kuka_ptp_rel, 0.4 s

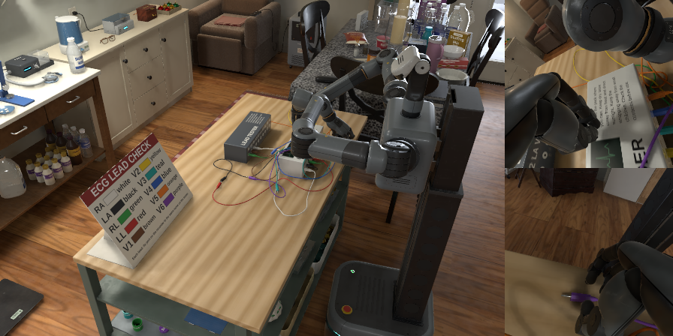R joints 67 101 -95 112 -75 91 48, 295 -396 20, -2 -32 -95, -92 37 -10, 11, tips 17 27 107, 26 66 109, 6 44 75, -13 40 66. L joints 89 16 -76 91 76 -52 22, 472 -264 126, -1 0 -100, -28 96 1, 0, tips 16 -41 122, 24 -52 125, 6 -51 125, -13 -51 121. Torso joints 570. Base. Camera 177 1485 1129, 24 -79 -57, -96 -28 0

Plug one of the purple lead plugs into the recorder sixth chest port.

R: PTP_REL {A1 -0.21, A2 -0.26, A3 -0.06, A4 0.10, A5 -0.44, A6 -0.29, A7 0.22}
R: GRIP(11.1)
